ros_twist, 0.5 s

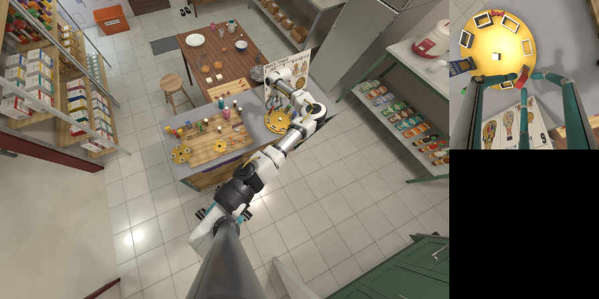R 221 -838 95, -6 -3 -100, 100 2 -6, 35, tips 0 -25 199, 21 12 199, -20 12 199. Base. Head -50 68. Camera 22 -57 1042, 24 -28 -93, -76 -65 0

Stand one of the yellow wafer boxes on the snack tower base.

twist: {linear: {x: 0.000, y: 0.000, z: 0.000}, angular: {x: 0.00, y: 0.00, z: 0.00}}
gripper: {position: 0.035}
thumb: {thumb_x: 0.000, thumb_y: 0.000, thumb_z: 0.000}
index: {index_x: 0.000, index_y: 0.000, index_z: 0.000}
middle: {middle_x: 0.000, middle_y: 0.000, middle_z: 0.000}
cmd_vel: {linear: {x: 0.000, y: 0.000}, angular: {z: 0.000}}
head: {pan: 0.00, tilt: 0.00}
